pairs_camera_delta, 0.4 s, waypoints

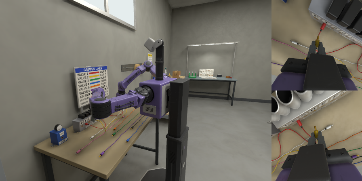R -163 138 1360, -18 91 38, 65 -18 74, 12. L -320 218 1018, -25 94 24, 13 -21 97, 12. Base. Camera 521, -2 -98 -22

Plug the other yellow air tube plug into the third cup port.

R: position x=-28 y=+40 z=+10 rotation rx=-0.4 ry=-15.4 rz=-3.1 grip=-12 | L: position x=-10 y=+32 z=+48 rotation rx=+0.8 ry=+15.5 rz=+3.2 grip=-12 | base forward=+0 left=+0 turn_left=+0.0
